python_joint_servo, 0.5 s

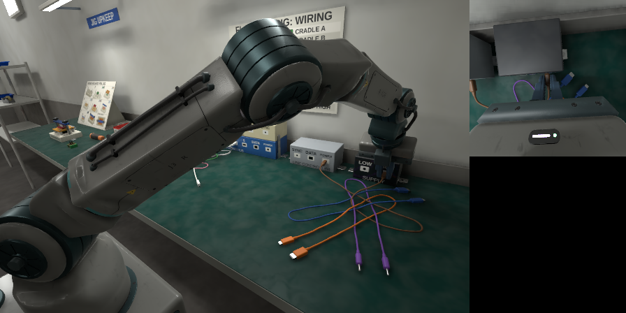R joints 52 56 42 68 -31 44 -14, 703 -327 45, 41 0 -91, 0 -100 0, 10. Torso joints 461. Base. Camera 21 -413 382, 68 61 -40, 63 -77 -9
arm.servo_j([0.910, 0.980, 0.735, 1.195, -0.540, 0.774, -0.238])
arm.gripper.move(0.010)
torso.move(0.461)
base.move(0.000, 0.000, 0.000)

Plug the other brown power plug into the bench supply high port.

arm.gripper.move(0.022)
